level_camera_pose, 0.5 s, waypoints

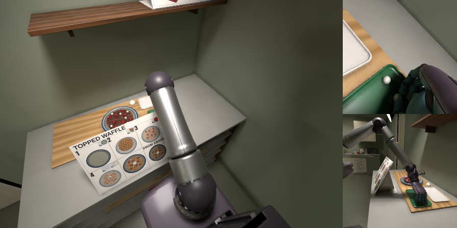R -3 787 700, 0 100 0, 75 0 66, 3, tips 18 33 106, 18 58 108, 6 43 71, -10 40 63, -21 39 57. Base. Camera 808, 0 76 65, 100 0 0
R499697425500600500575500566003t500500500i500500500m500500500r500500500l500500500 B500500500

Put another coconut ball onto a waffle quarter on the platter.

R490686422500600500568500574000t500502499i501497499m500500496r500501496l500501497
